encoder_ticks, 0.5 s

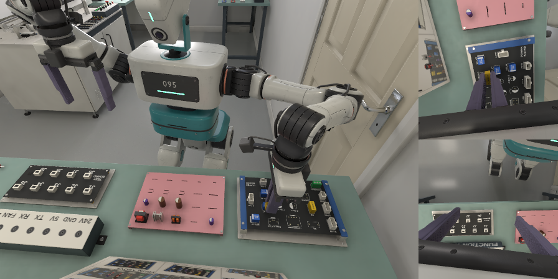R joints 155 36 -114 101 -38 99 -122, 334 -165 241, 0 0 -100, 0 100 0, 128. L joints 107 65 -86 97 -80 108 -47, 439 374 87, 0 -1 -100, -98 -17 0, 11. Torso joints 198. Base. Camera 753 302 583, -70 -19 -69, -25 97 -1
3807,2457,753,3199,1616,3179,664,128,3271,2792,1065,3147,1141,3277,1516,11,198,0,0,2048

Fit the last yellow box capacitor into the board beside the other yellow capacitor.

3807,2457,753,3199,1616,3179,664,128,3250,2878,1072,3034,1067,3291,1304,7,198,0,0,2048
